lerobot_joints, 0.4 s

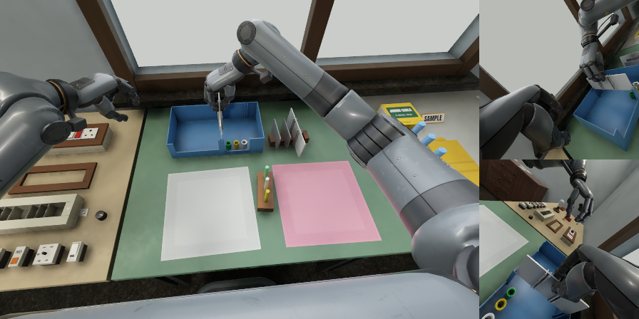R joints 57 26 -38 74 87 -77 -50, 626 7 911, 0 10 -100, -5 99 10, 0, tips 16 40 123, 24 54 125, 6 53 124, -14 42 56. L joints 6 64 -8 129 55 -51 17, 564 237 982, 29 -16 -94, -83 44 -33, 30, tips 17 -23 124, 26 -70 125, 6 -70 124, -13 -41 67. Torso joints 620. Base. Camera 121 -7 1363, 56 -5 -83, -9 -100 0
{"right_j1.pos": 57.4, "right_j2.pos": 26.4, "right_j3.pos": -37.8, "right_j4.pos": 74.4, "right_j5.pos": 87.1, "right_j6.pos": -77.4, "right_j7.pos": -49.7, "right_grip.pos": 0, "right_thumb_x.pos": 16.5, "right_thumb_y.pos": 39.5, "right_thumb_z.pos": 123.5, "right_index_x.pos": 24.1, "right_index_y.pos": 53.9, "right_index_z.pos": 124.7, "right_middle_x.pos": 5.6, "right_middle_y.pos": 53.2, "right_middle_z.pos": 124.4, "right_ring_x.pos": -13.5, "right_ring_y.pos": 42.2, "right_ring_z.pos": 56.3, "left_j1.pos": 6.3, "left_j2.pos": 63.6, "left_j3.pos": -7.5, "left_j4.pos": 129.1, "left_j5.pos": 54.7, "left_j6.pos": -50.6, "left_j7.pos": 16.7, "left_grip.pos": 31, "left_thumb_x.pos": 17.1, "left_thumb_y.pos": -23.4, "left_thumb_z.pos": 123.6, "left_index_x.pos": 25.6, "left_index_y.pos": -69.8, "left_index_z.pos": 124.7, "left_middle_x.pos": 5.6, "left_middle_y.pos": -70.0, "left_middle_z.pos": 124.4, "left_ring_x.pos": -13.1, "left_ring_y.pos": -40.5, "left_ring_z.pos": 67.1, "t1.pos": 619.6, "forward.pos": 0.0, "left.pos": 0.0, "turn_left.pos": 0.0}

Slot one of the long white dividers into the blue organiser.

{"right_j1.pos": 54.7, "right_j2.pos": 25.4, "right_j3.pos": -38.8, "right_j4.pos": 73.2, "right_j5.pos": 85.6, "right_j6.pos": -74.3, "right_j7.pos": -52.3, "right_grip.pos": 0, "right_thumb_x.pos": 18.9, "right_thumb_y.pos": 58.3, "right_thumb_z.pos": 116.3, "right_index_x.pos": 23.1, "right_index_y.pos": 43.2, "right_index_z.pos": 120.9, "right_middle_x.pos": 5.6, "right_middle_y.pos": 44.7, "right_middle_z.pos": 120.2, "right_ring_x.pos": -13.4, "right_ring_y.pos": 42.2, "right_ring_z.pos": 56.2, "left_j1.pos": 6.3, "left_j2.pos": 63.6, "left_j3.pos": -7.5, "left_j4.pos": 129.1, "left_j5.pos": 54.6, "left_j6.pos": -50.6, "left_j7.pos": 16.7, "left_grip.pos": 32, "left_thumb_x.pos": 17.1, "left_thumb_y.pos": -23.7, "left_thumb_z.pos": 124.2, "left_index_x.pos": 25.5, "left_index_y.pos": -69.8, "left_index_z.pos": 124.5, "left_middle_x.pos": 5.6, "left_middle_y.pos": -70.1, "left_middle_z.pos": 124.3, "left_ring_x.pos": -13.1, "left_ring_y.pos": -40.5, "left_ring_z.pos": 67.2, "t1.pos": 619.7, "forward.pos": 0.0, "left.pos": 0.0, "turn_left.pos": 0.0}
